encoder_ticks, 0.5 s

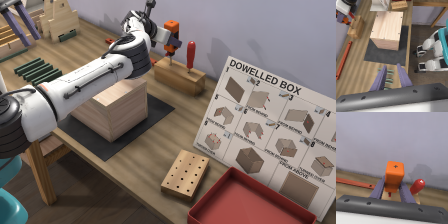R joints 93 14 -108 56 51 -46 71, 801 -142 163, 80 -6 -59, -8 -100 0, 42. L joints 126 57 -119 106 125 -67 -43, 452 189 231, 7 -43 -90, -99 -14 -1, 37. Torso joints 409. Base. Camera -192 -743 812, 65 40 -65, 54 -84 1
3103,2210,820,2682,2626,1523,2854,42,3484,2701,697,3253,3474,1281,1564,37,409,0,0,2048

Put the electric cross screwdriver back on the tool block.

3081,2205,817,2674,2603,1534,2871,32,3484,2702,697,3254,3474,1281,1565,37,409,0,0,2048
